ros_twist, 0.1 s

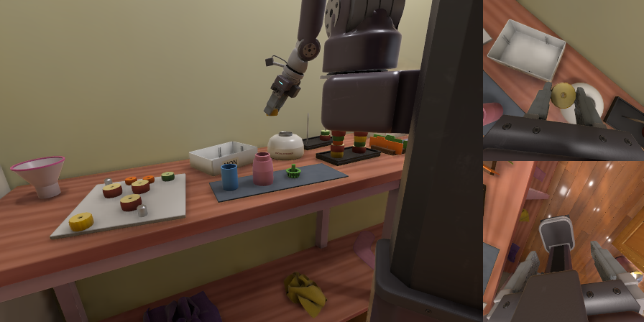R 327 -124 1107, 0 0 -100, 0 -100 0, 94. L 323 470 1049, 8 55 -83, 99 -13 1, 42. Base. Camera -460 147 1141, 82 48 -31, 49 -87 -5

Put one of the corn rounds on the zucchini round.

right_twist: {linear: {x: 0.000, y: 0.000, z: 0.000}, angular: {x: 0.00, y: 0.00, z: 0.00}}
right_gripper: {position: 0.094}
left_twist: {linear: {x: 0.212, y: -0.106, z: 0.021}, angular: {x: 0.00, y: -0.01, z: -0.52}}
left_gripper: {position: 0.032}
cmd_vel: {linear: {x: 0.000, y: 0.000}, angular: {z: 0.00}}
